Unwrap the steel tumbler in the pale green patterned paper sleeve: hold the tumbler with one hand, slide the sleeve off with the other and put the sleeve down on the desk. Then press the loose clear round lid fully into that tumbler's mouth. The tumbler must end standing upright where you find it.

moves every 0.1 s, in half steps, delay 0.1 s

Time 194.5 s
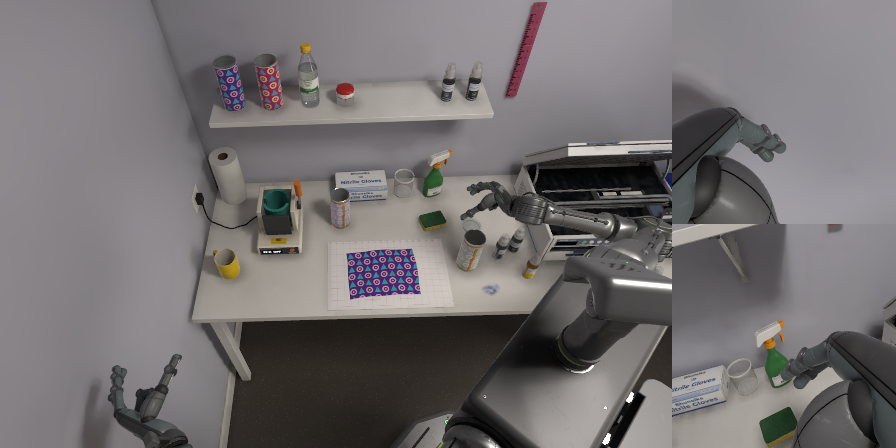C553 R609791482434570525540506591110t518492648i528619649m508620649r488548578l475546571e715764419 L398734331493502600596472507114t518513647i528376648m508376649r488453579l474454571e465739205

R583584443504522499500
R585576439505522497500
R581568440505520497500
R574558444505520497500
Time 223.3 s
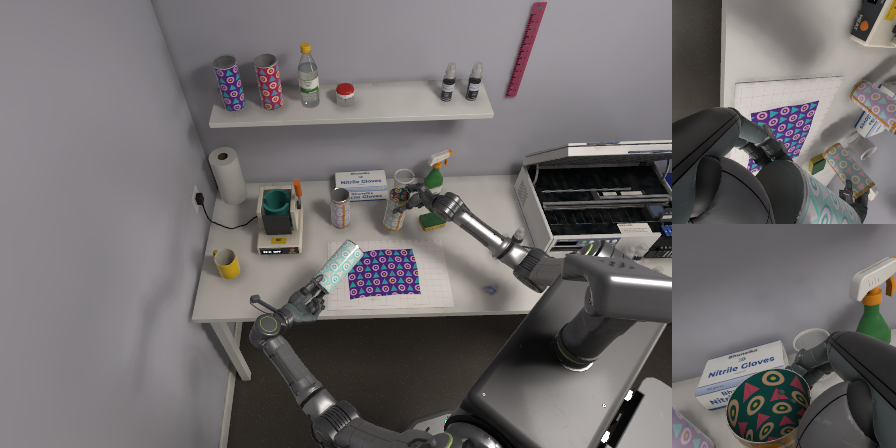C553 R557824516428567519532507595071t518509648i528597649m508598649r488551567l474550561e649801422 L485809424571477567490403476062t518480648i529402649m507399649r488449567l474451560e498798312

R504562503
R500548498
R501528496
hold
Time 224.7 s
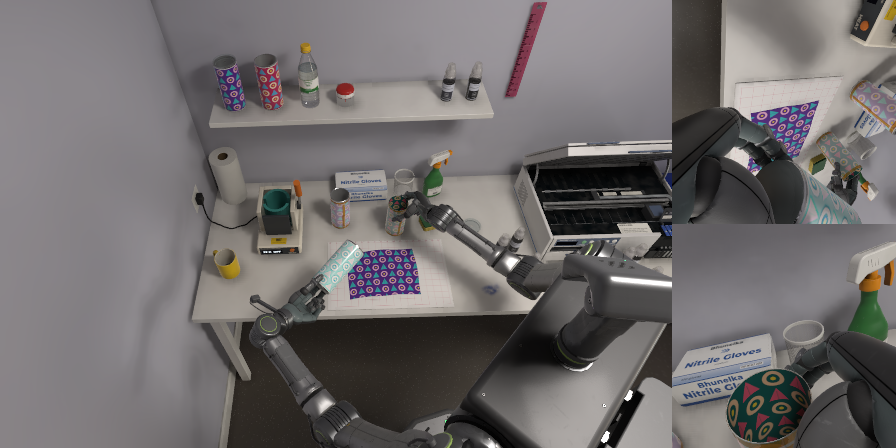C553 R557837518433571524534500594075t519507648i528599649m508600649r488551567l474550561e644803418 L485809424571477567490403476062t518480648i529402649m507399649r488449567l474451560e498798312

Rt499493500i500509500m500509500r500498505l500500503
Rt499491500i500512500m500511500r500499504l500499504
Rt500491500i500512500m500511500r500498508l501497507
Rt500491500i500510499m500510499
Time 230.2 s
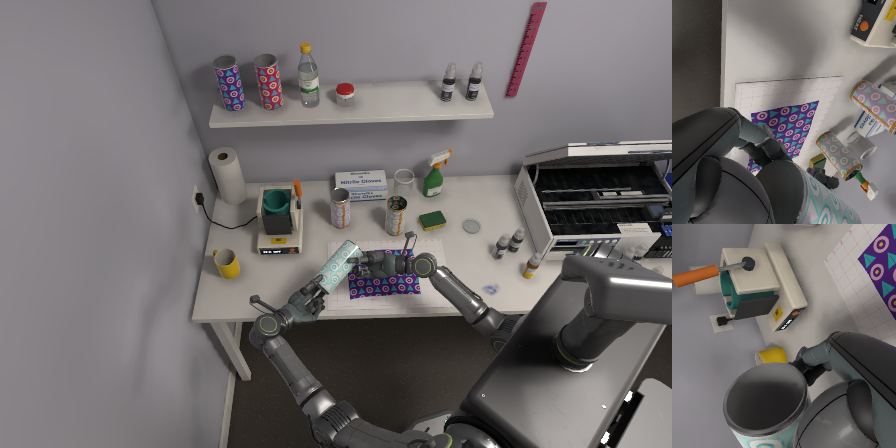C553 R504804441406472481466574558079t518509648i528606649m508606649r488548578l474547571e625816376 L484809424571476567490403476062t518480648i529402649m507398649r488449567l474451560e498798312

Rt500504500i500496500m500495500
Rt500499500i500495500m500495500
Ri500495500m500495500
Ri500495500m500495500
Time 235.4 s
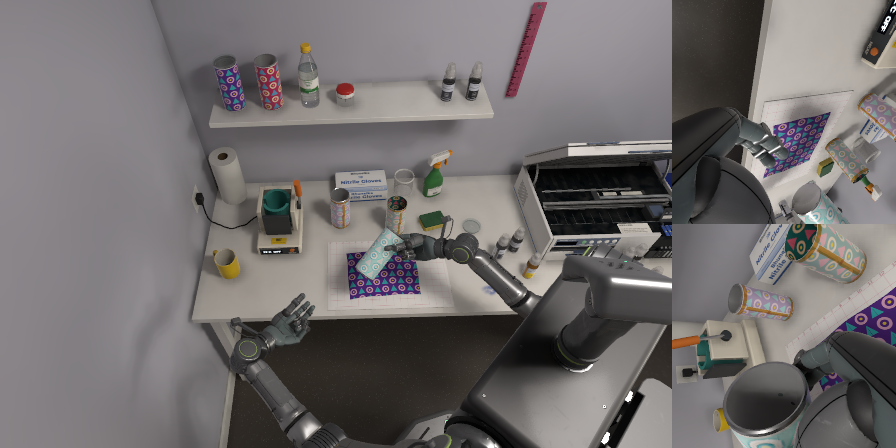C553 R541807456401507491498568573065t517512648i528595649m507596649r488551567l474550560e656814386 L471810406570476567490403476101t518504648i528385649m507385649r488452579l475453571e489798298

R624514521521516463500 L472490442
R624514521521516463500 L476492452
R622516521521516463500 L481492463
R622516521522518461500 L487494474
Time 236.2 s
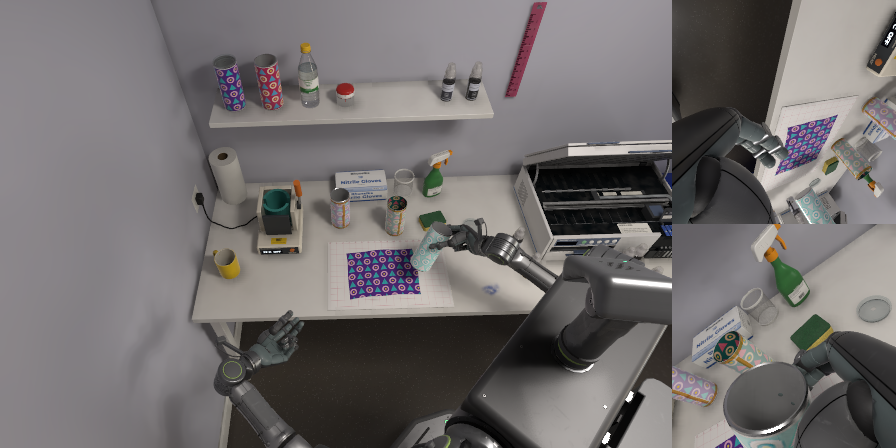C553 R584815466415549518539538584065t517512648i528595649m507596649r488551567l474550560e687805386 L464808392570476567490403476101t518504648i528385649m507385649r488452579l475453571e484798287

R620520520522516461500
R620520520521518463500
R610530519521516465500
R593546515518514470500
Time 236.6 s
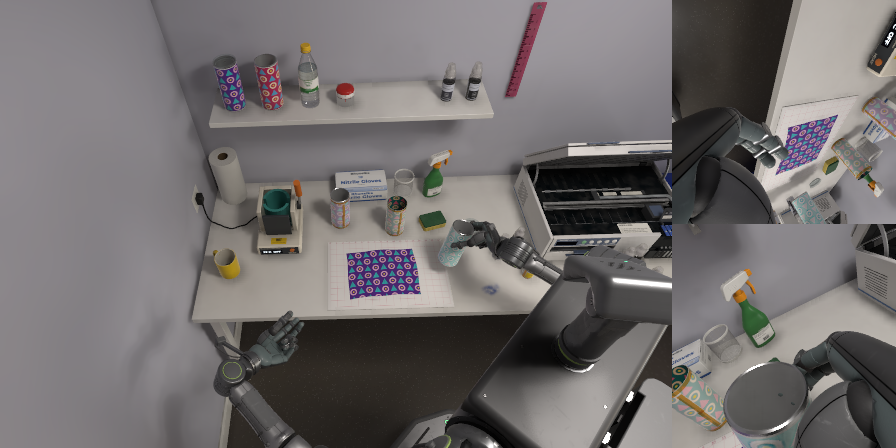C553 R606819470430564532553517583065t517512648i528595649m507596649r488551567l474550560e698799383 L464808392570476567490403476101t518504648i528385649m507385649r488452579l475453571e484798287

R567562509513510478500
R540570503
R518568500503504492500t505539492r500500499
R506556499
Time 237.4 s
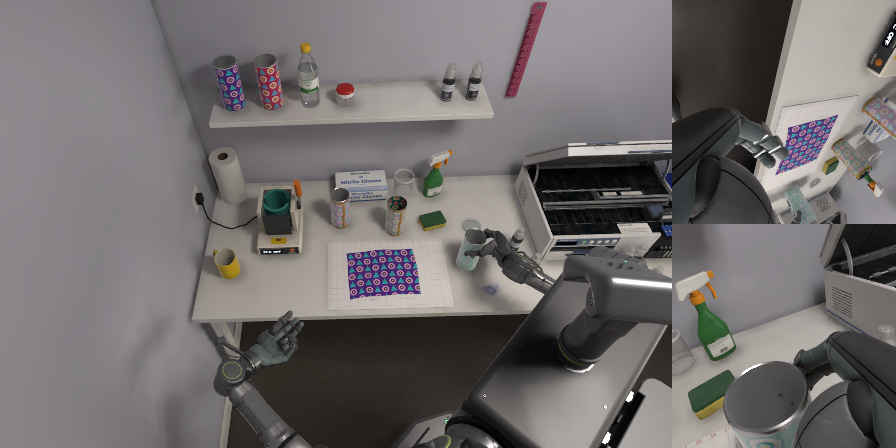C553 R620837474443570542560500580065t519512648i528595649m507595649r488551566l474550560e698801371 L464808392570476567490403476101t518504648i528385649m507385649r488452579l475453571e484798287

R500498498
hold
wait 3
Rt502539492m500481496
hold
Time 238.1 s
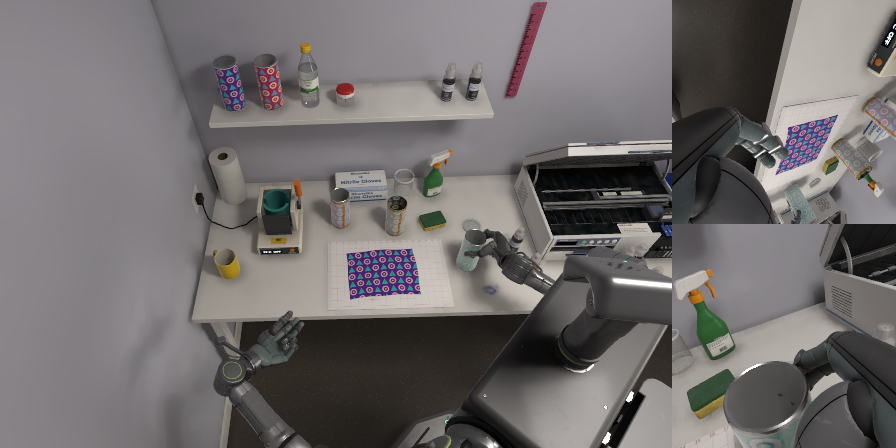C553 R620837474443571542560500580065t519512648i528595649m507595649r488551566l474550560e698801371 L464808392570476567490403476101t518504648i528385649m507385649r488452579l475453571e484798287

hold
Rt501520498i499490499m500490498
Rt501500500i499500500m500499500
Rt501499500i500501500m499500500
Rm500501500
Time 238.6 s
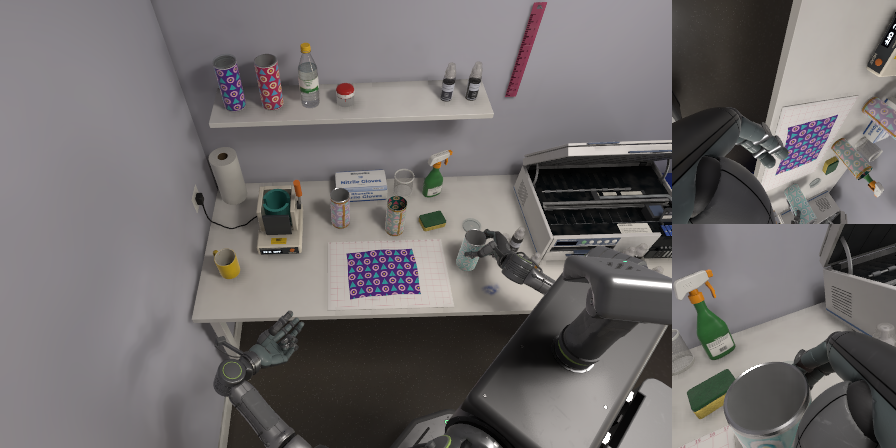C553 R620837474443571542560500580068t518510648i528595649m508596650r488551566l474550560e698801371 L464808392570476567490403476101t518504648i528385649m507385649r488452579l475453571e484798287

Rt501500500i500501500
Ri500501500m500501500
Rt500496500i500505500m500505500r500500501
Rt500494500i500510500m500508500r500499502l500499502
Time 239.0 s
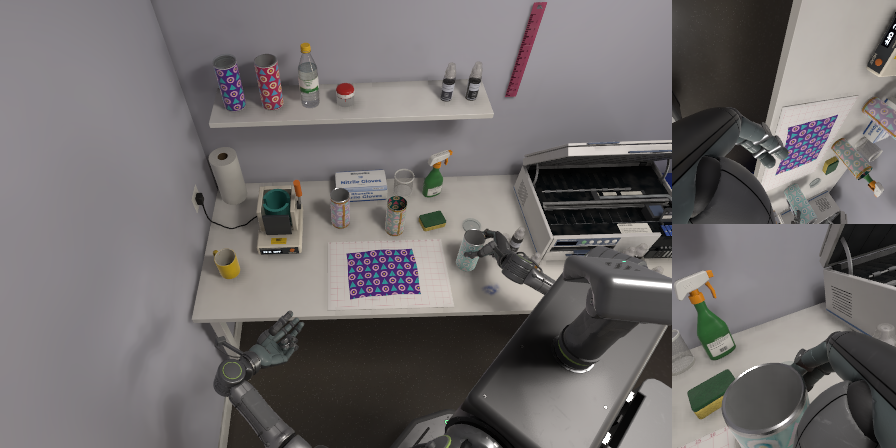C553 R620837474443570542560500580071t519509648i528597649m507598650r488551566l474550560e698801371 L464808392570476567490403476101t518504648i528385649m507385649r488452579l475453571e484798287

Rt499492500i500511500m500510500r500498507l501498506
Rt499493500i500510500m500510500r500498505l501498505 L500498498
Rr500497505l501498507
Rr500498504
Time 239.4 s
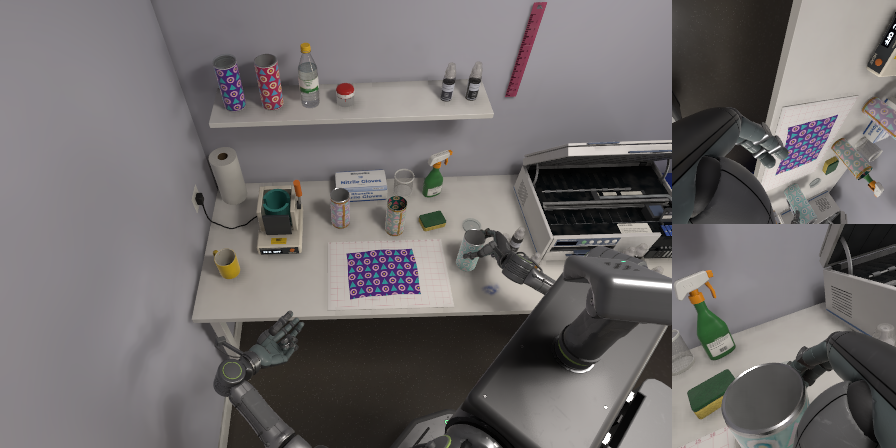C553 R620837474443570542560500580091t518500648i528610650m508610650r488549572l474547565e698801371 L464808392570476567490403476101t518504648i528385649m507385649r488452579l475453571e484798287

Rl501499504
Rr500500503
Rl500500502
Rr500501502l500500501
R507490495r500501502
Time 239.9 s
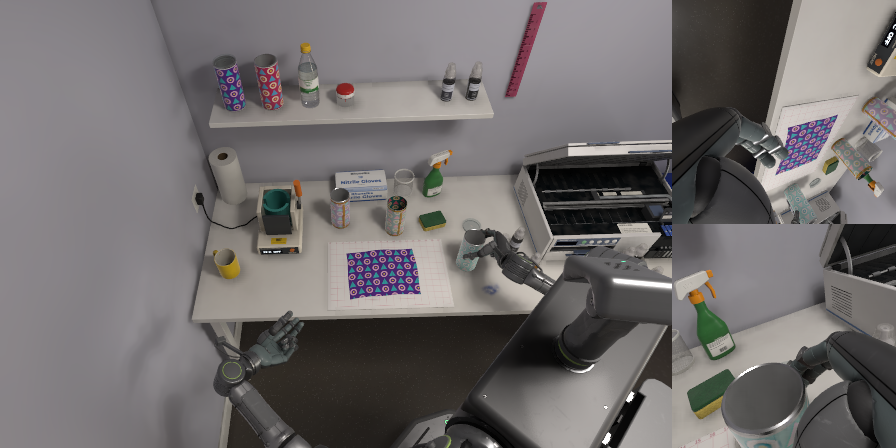C553 R620837473443570542560500580094t518499648i528611650m508611650r488547577l474546571e698801371 L464808392570476567490403476101t518504648i528385649m507385649r488452579l475453571e484798287

R516478488
R532456476
R548434462 L501498496
R558416459500498498500
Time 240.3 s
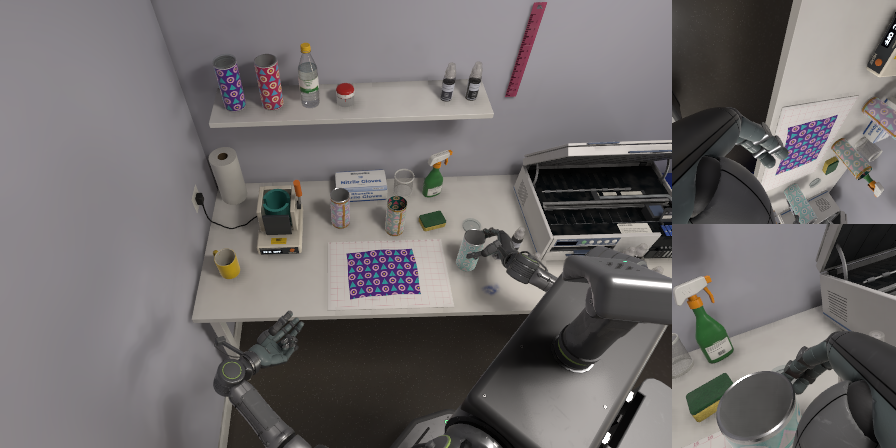C553 R623833471443571543560500580094t518499648i528611650m508611650r488548579l474546571e702799371 L464808392570476567490403476101t518504648i528385649m507385649r488452579l475453571e484798287

R563406466497494494500
R551418495494488485500
R530444532489482474500
R509468564488478468500
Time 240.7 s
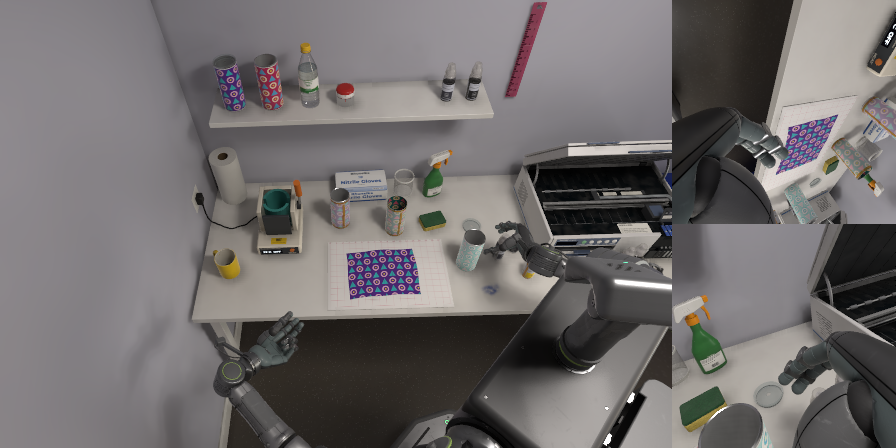C553 R633818467445574539557499582094t518499648i528611650m508611650r488548579l474546571e719783377 L464808392570476567490403476101t518504648i528385649m507385649r488452579l475453571e484797287

R499480579487474464500
R495486582487474464500
R495486580487474464500
R495486580487474464500
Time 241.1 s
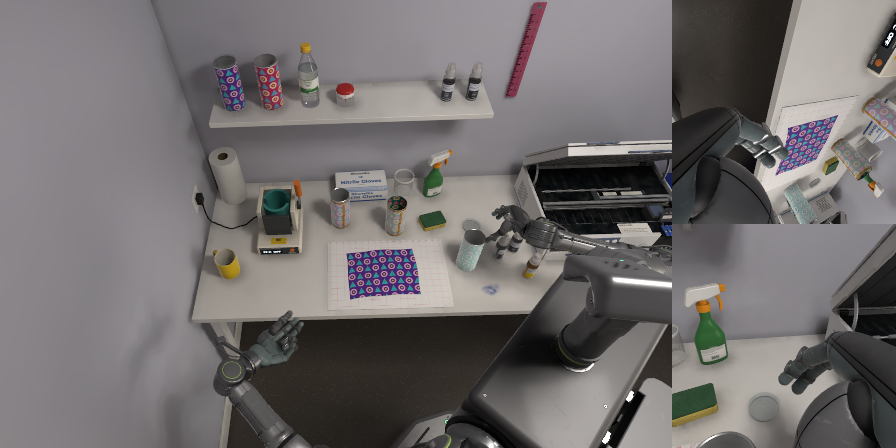C553 R633816480457587525543495590094t518499648i528611650m508611650r488548579l474546571e722770400 L464808392570476567490403476101t518504648i528385649m507385649r488452579l475453571e484797287

R495486580487474462500
R493488582487476462500
R493488582487476464500
R493494582487476464500
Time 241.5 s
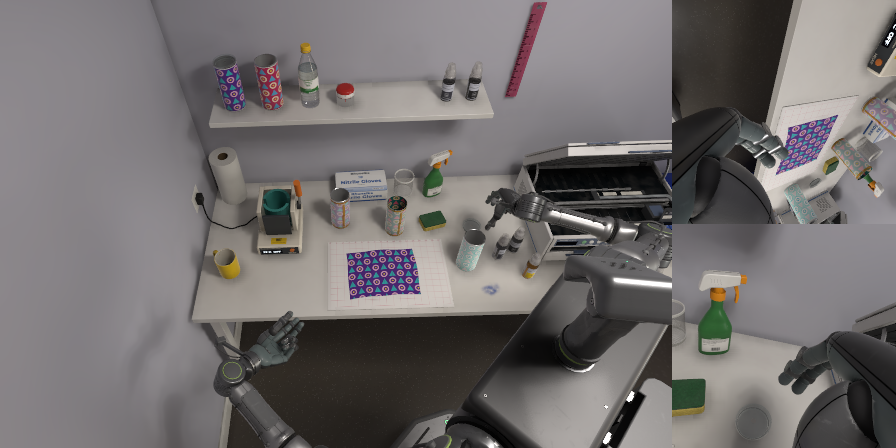C553 R633815494475596512528495596094t518499648i528611650m508611650r488548579l474546571e716764417 L464808392570476567490403476101t518504648i528385649m507385649r488452579l475453571e484798287

R493500582487474464500
R493524578488476468500
R495560570491482475500
R494594556494488483500
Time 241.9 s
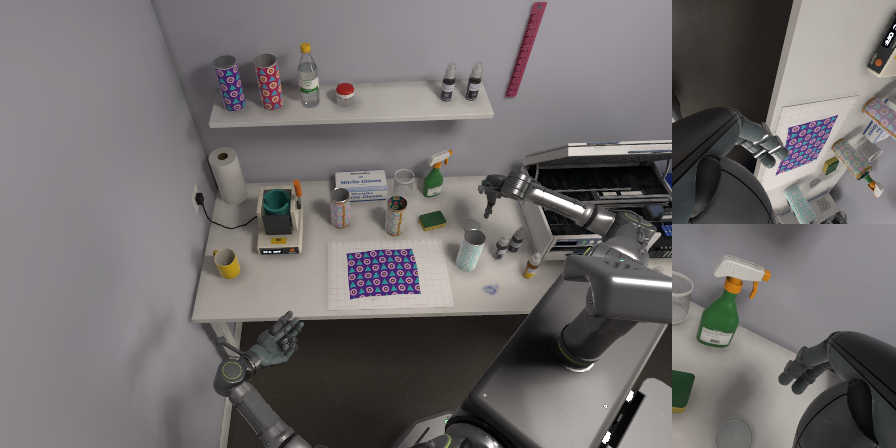C553 R633818508494600502513499599094t518499648i528611650m508611650r488548579l474546571e705766429 L464808392570476567490403476101t518504648i528385649m507385649r488452579l475453571e484798287

R496616542
R500620530
R501616522
R500598516
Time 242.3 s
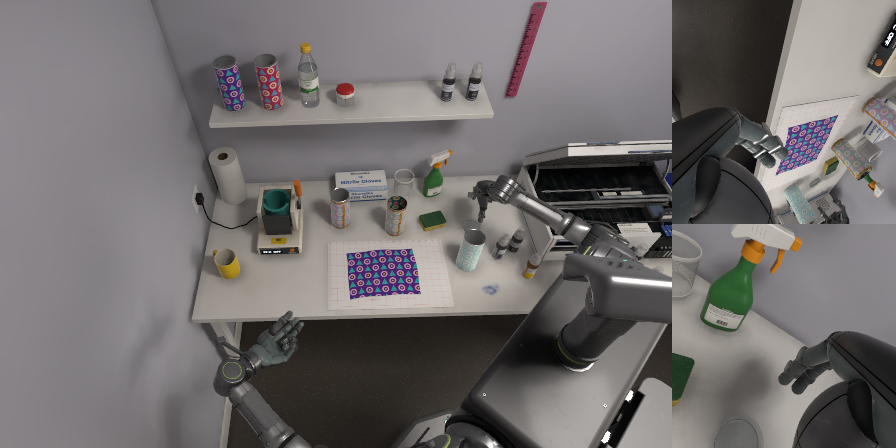C553 R632837516500600499509501600094t518499648i528611650m508612650r488548579l474546571e692779428 L464808392570476567490403476101t518504648i528385649m507385649r488452579l475453571e484798287

R498572512
R499544506
R502522500
hold
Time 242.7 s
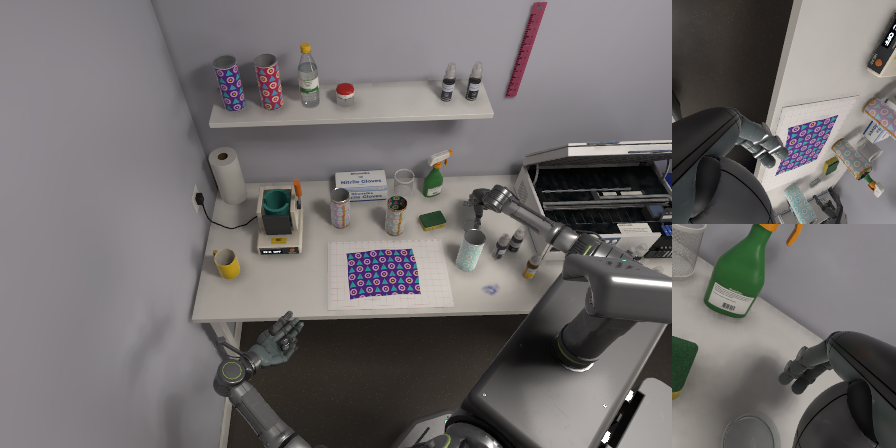C553 R632849519500600499509501600094t518499648i528611650m508611650r488548579l474546571e685786425 L464808392570476567490403476101t518504648i528385649m507385649r488452579l475453571e484798287

hold
hold
hold
R499516496m500499500
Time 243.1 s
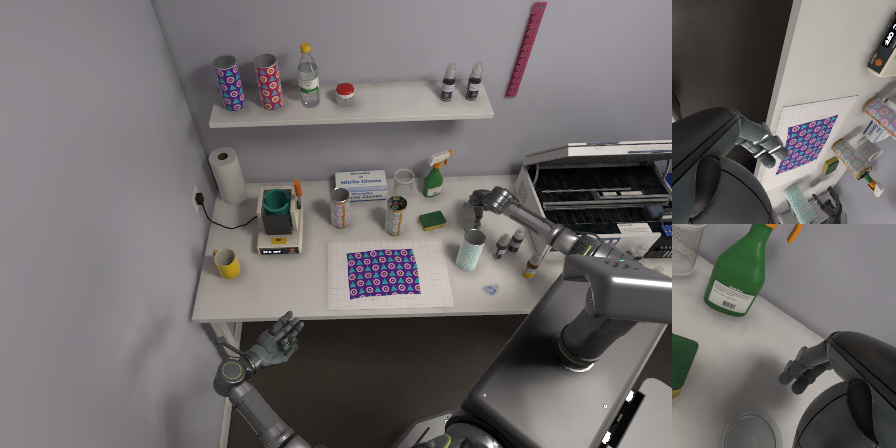C553 R632850519500600500509500600094t518499648i528611650m508611650r488548579l474546571e685787425 L464808392570476567490403476101t518504648i528385649m507385649r488452579l475453571e484798287

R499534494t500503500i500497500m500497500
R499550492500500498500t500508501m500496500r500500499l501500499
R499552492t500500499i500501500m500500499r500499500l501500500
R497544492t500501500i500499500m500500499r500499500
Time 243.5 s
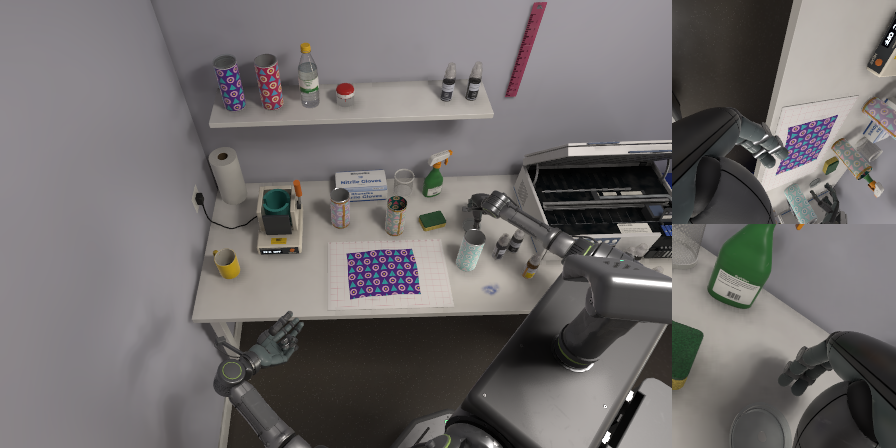C553 R632856518500600500509500600087t518504649i528609649m507608650r488548578l475546571e683789423 L464808392570476567490403476101t518504648i528385649m507385649r488452579l475453571e484798287

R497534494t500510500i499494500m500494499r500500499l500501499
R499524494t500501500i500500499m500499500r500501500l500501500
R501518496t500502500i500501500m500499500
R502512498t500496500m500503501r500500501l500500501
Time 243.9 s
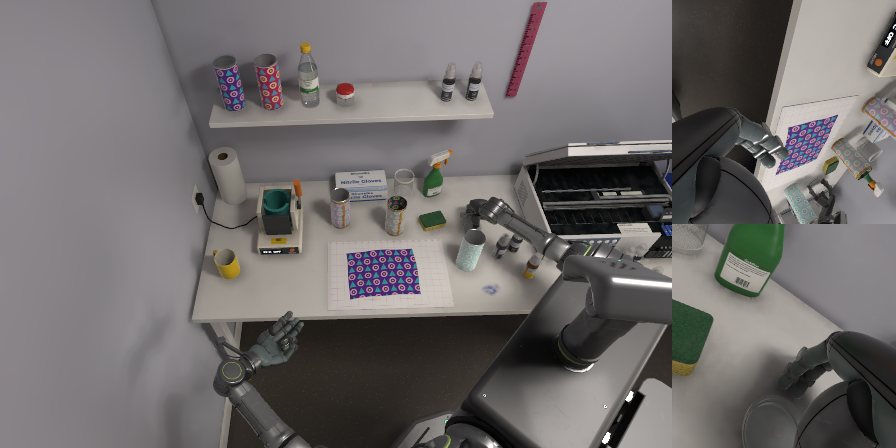C553 R632862517500600500509500600083t518506648i528607649m507606649r488548578l475547570e679792421 L464808392570476567490403476101t518504648i528385649m507385649r488452579l475453571e484798287

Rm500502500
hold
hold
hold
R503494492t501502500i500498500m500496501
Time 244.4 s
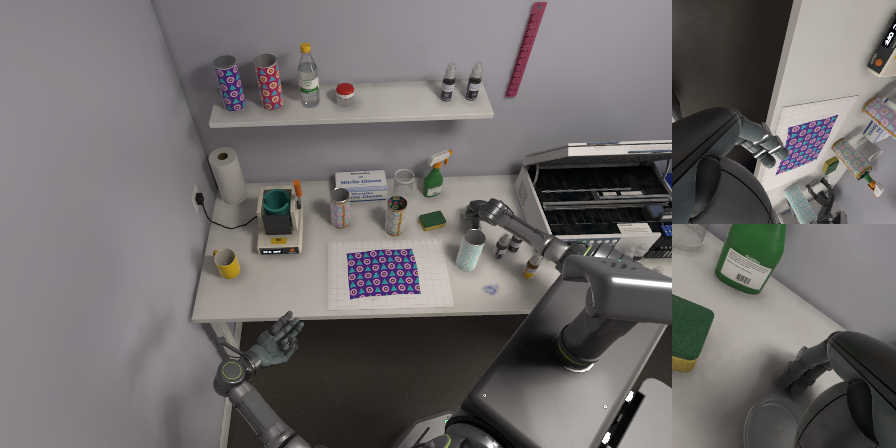C553 R632863517501600500509500600088t517503648i528609649m507608649r488548579l474547571e679793421 L464808392570476567490403476101t518504648i528385649m507385649r488452579l475453571e484798287

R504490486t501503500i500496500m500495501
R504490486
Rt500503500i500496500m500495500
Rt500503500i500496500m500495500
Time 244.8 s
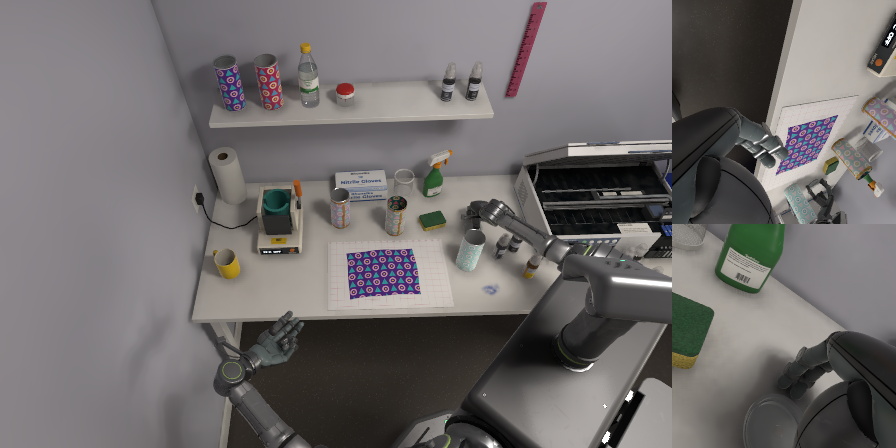C553 R632863516500600500509500600082t518505648i528606649m507603650r488548579l474547571e680792420 L464808392570476567490403476101t518504648i528385649m507385649r488452579l475453571e484798287

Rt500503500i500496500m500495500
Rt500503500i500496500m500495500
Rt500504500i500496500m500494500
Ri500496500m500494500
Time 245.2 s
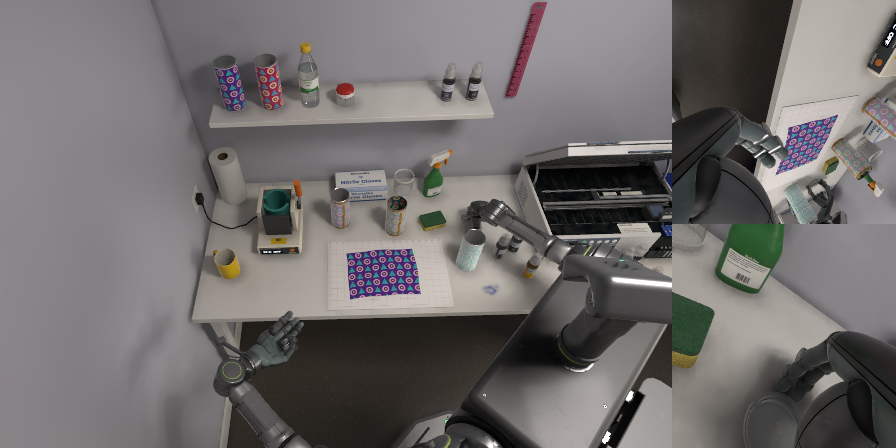C553 R633862516500600500509500600074t518508648i528601649m507598650r488548579l474547571e680792420 L464808392570476567490403476101t518504648i528385649m507385649r488452579l475453571e484798287

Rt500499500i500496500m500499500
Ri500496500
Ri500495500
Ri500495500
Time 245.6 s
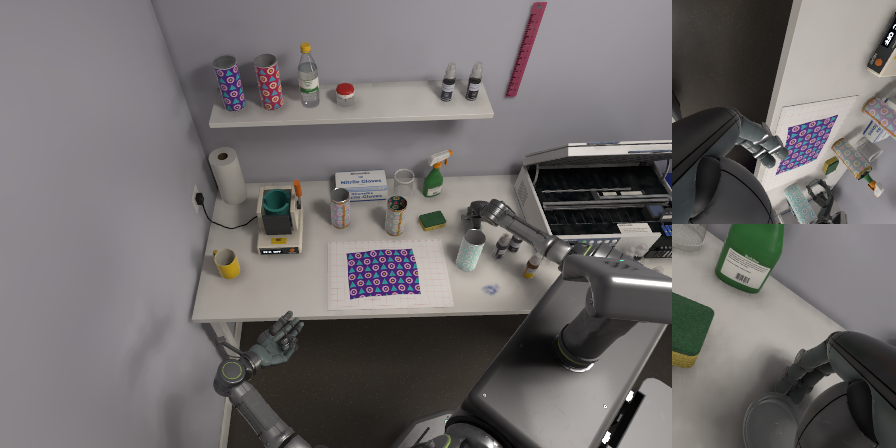C553 R633862516500600500509500600071t518507648i528596649m507596650r488548579l474547571e680792420 L464808392570476567490403476101t518504648i528385649m507385649r488452579l475453571e484798287

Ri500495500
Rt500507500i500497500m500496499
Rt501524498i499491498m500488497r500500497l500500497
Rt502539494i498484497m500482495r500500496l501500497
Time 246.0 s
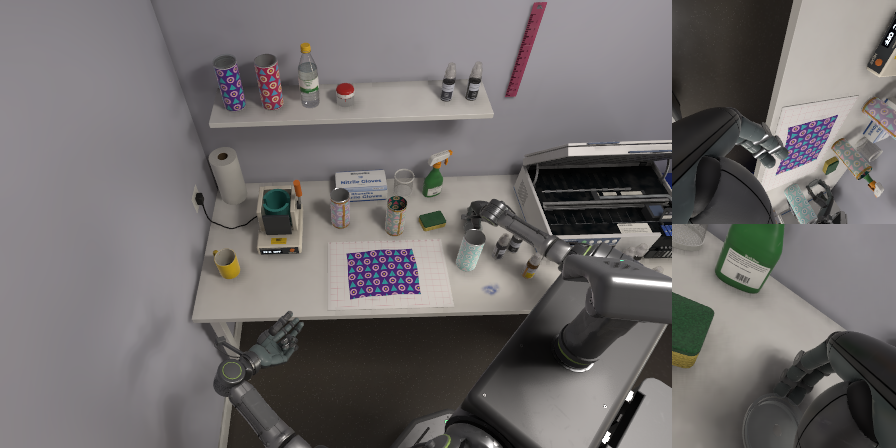C553 R633862516500600500509500600069t518507648i528592650m507595649r488548579l474547571e680792420 L464808392570476567490403476101t518504648i528385649m507385649r488452579l475453571e484798287

R500494498t503542492i498481496m500481494
R500476498t503542492i498478496m500478494r500500496l501501497
R501454496
R497420492r500500497l501501497
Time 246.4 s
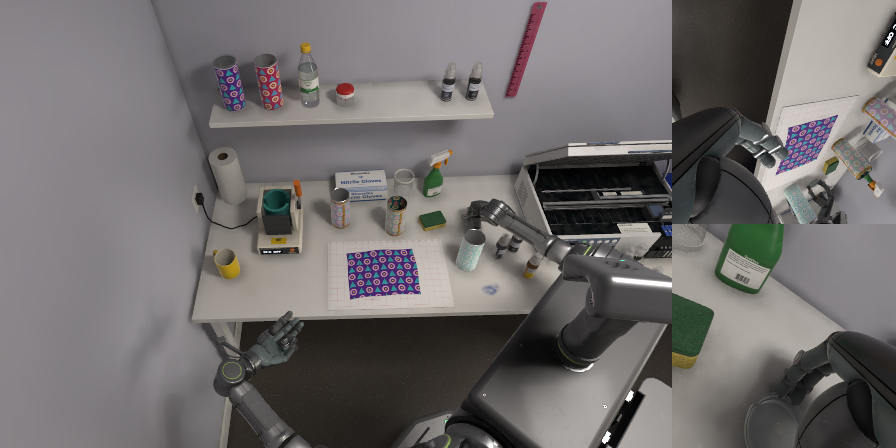C553 R633862516500600500509500600064t518511648i528592649m507593649r488548575l475547568e681792420 L464808392570476567490403476101t518504648i528385649m507385649r488452579l475453571e484798287

R496394485t503543491r500501497l500501497
R491376475500496500500
R488368466500492500500t504543491m499479494r500501497l500500497
R484370453500484500500
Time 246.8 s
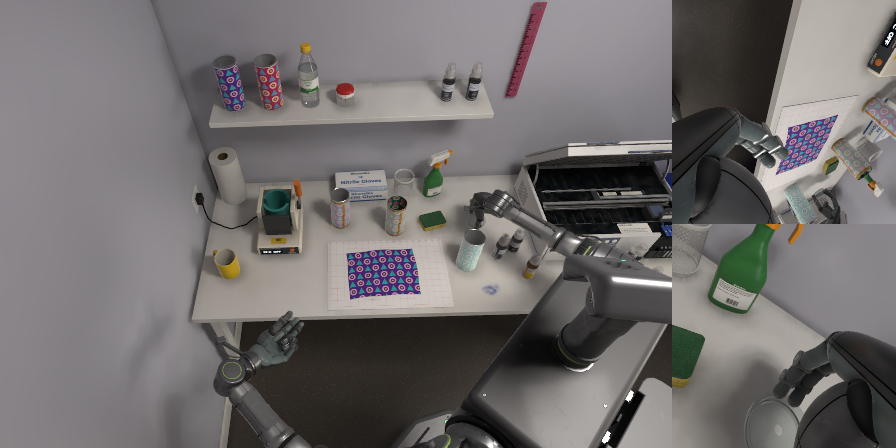C553 R632846514500600501509499600063t518511648i529591649m508593649r488548571l475549564e688786422 L464808392570476567490403476101t518504648i528385649m507385649r488452579l475453571e484798287

R480374443498478500500r500501497l500501498
R473382430498472500500
R469394417498468500500
R463422398498468500500r499502499l500501499
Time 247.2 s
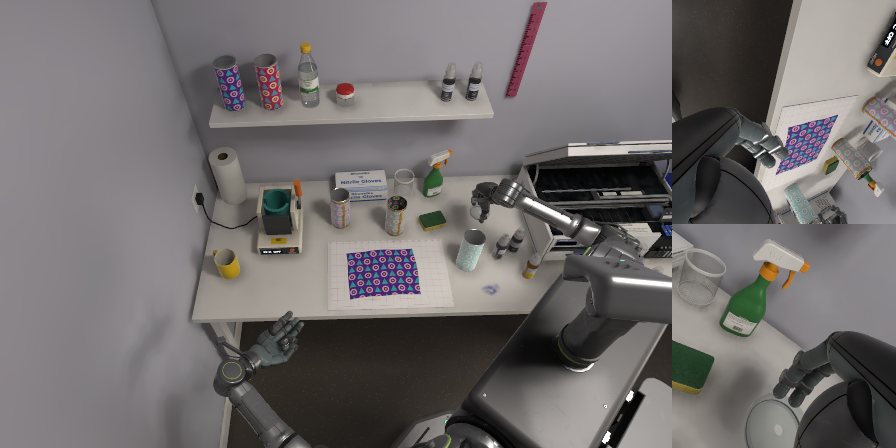C553 R629825505501600501498499600063t518511648i529591649m507593649r489549568l474549561e699775426 L464808392570476567490403476101t518504648i528385649m507385649r488452579l475453571e484798287

R459452383498472500500
R458482379498478500500
R461498388498482500500
R468506409498488500500
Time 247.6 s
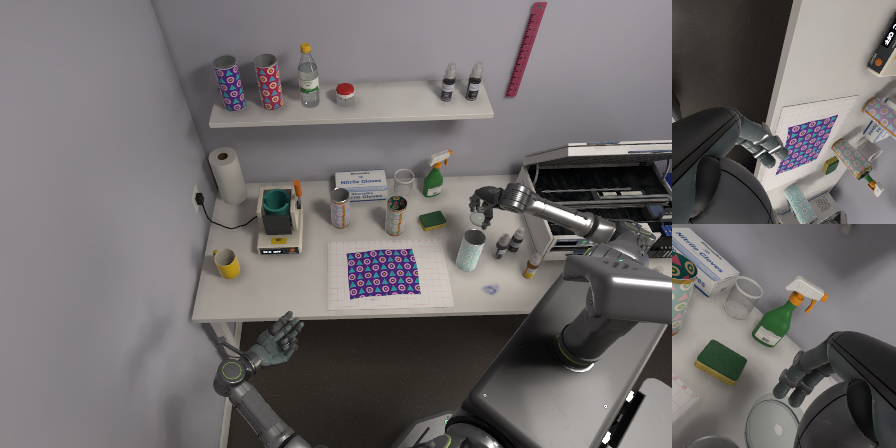C553 R622815487501600502481499598063t518511648i529591649m507593649r488551567l474550560e705772423 L464808392570476567490403476101t518504648i528385649m507385649r488452579l475453571e484798287

R476506436498492500500
R487504464
hold
hold
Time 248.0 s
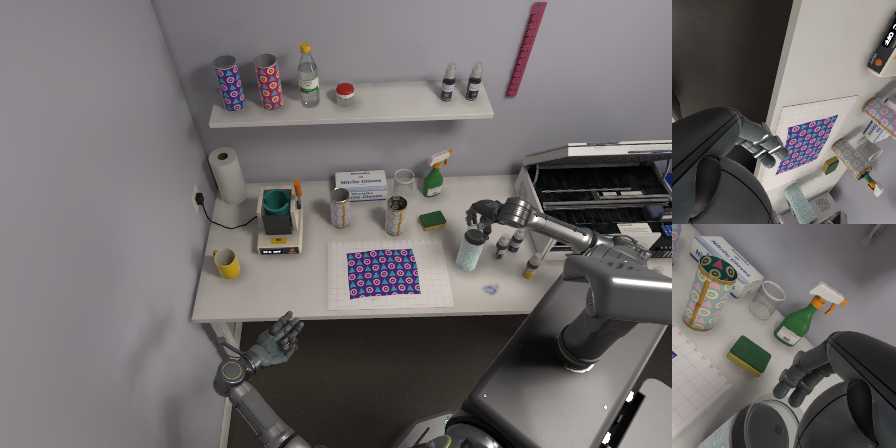C553 R618816475501600501476499597063t518511648i529591649m507593649r488551567l474550560e703779417 L464808392570476567490403476101t518504648i528385649m507385649r488452579l475453571e484798287

hold
hold
R496500497501498490500
R494504499505496478500
R490508499506498469500
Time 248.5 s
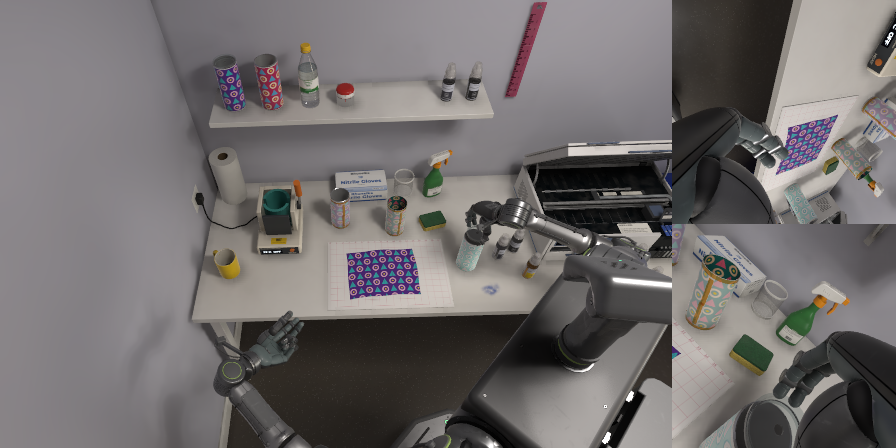C553 R618816474502600501475500597063t518511648i529591649m507593649r488551567l474550560e702781416 L464808392570476567490403476101t518504648i528385649m507385649r488452579l475453571e484798287

R490512497509498465500
R493512495506500473500
R497510494
R499504496
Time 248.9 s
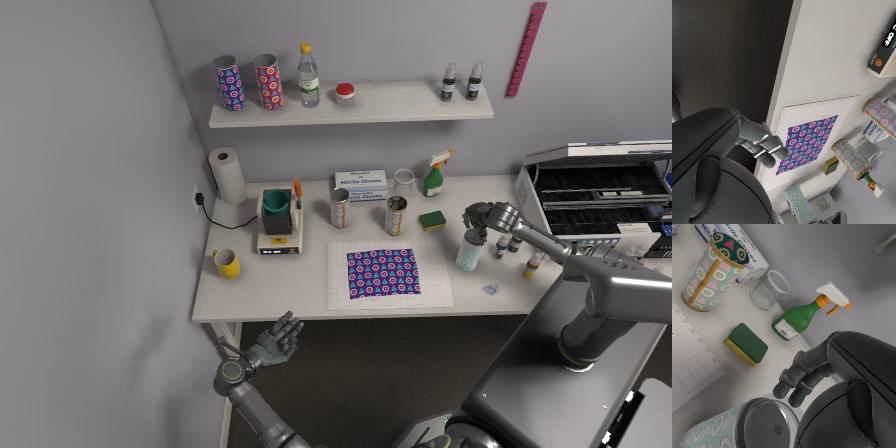C553 R617818475520598505474501596063t518511648i529591649m507593649r488551567l474550560e688793413 L464809392570476567490403476101t518504648i528385649m507385649r488452579l475453571e484798287

R497502495
R494500497
R492500497
hold
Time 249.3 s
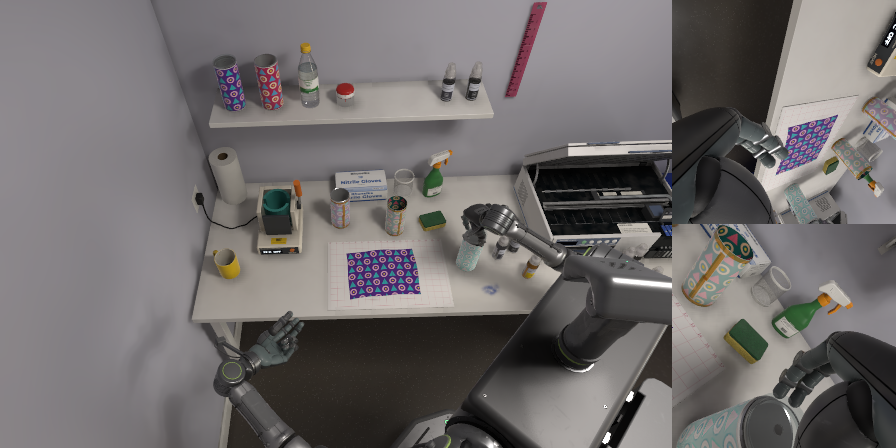C553 R617819474523597505474501597063t518511648i529591649m507593649r488551567l474550560e685795412 L464808392570476567490403476101t518504648i528385649m507385649r488452579l475453571e484798287

R495500495
R499500496499500504500
R500500498499500508500
R504500499498500514500
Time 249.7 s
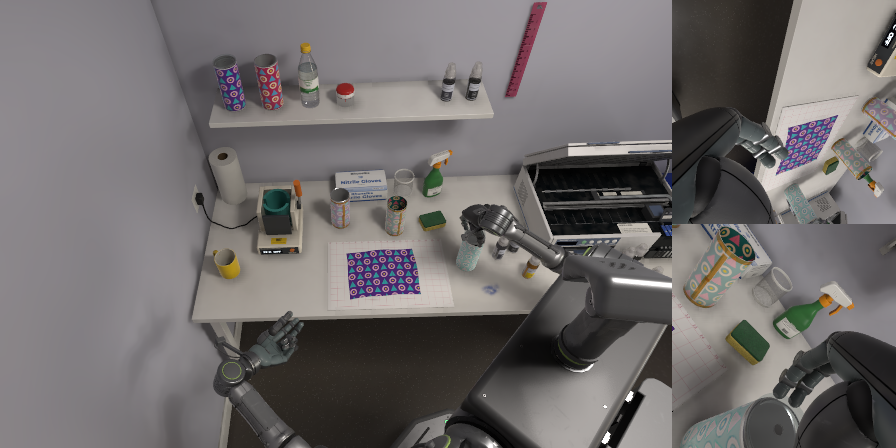C553 R616820474522597505474501597063t518511648i529591649m507593649r488551567l474550560e684796411 L464808392570476567490403476101t518504648i528385649m507385649r488452579l475453571e484798287

R506500499495500520500
R508498499495500522500
R508496499495500524500
R506496499495500520500
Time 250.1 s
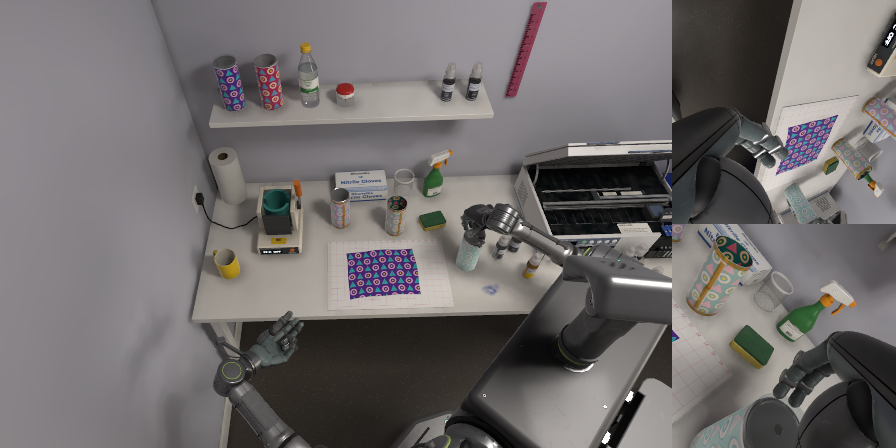C553 R616820474513599503474500597063t518511648i529591649m507593649r488551567l474550560e692791413 L464808392570476567490403476101t518504648i528385649m507385649r488452579l475453571e484798287

R504498499496500518500
R502498498496500512500
R502500498499500510500
R502502498499500506500
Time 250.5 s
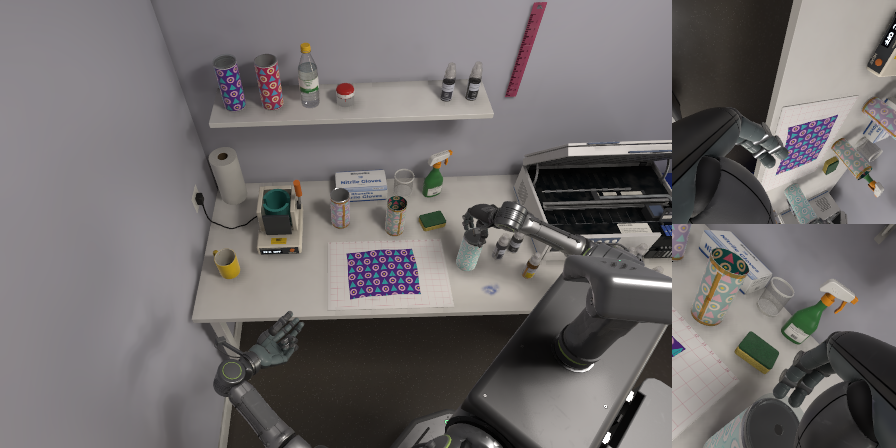C553 R616820474502600500474501597063t518511648i529591649m507593649r488551567l474550560e700784414 L464808392570476567490403476101t518504648i528385649m507385649r488452579l475453571e484798287

R503502496499500506500
hold
hold
R500498498
